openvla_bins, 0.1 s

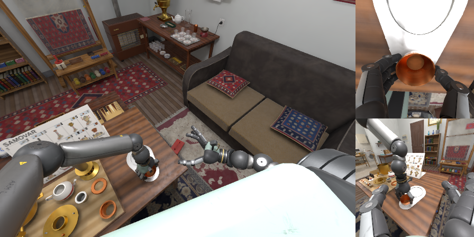R 36 133 640, -96 -17 24, 28 -77 58, 118, tips 0 -69 145, 23 102 129, 0 67 147, -23 102 129. L -166 302 822, 0 61 79, 78 -50 38, 73, tips 0 48 145, 23 -36 146, 0 -43 147, -23 -38 147. Base. Head -19 53. Camera 876, 0 -61 -79

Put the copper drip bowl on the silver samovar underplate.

128 128 128 128 128 128 239 128 128 128 128 128 128 128 128 128 128 128 128 128 126 126 128 128 128 156 128 130 128 128 126 128 128 126 128 128 126 128 128 128 128 128 128
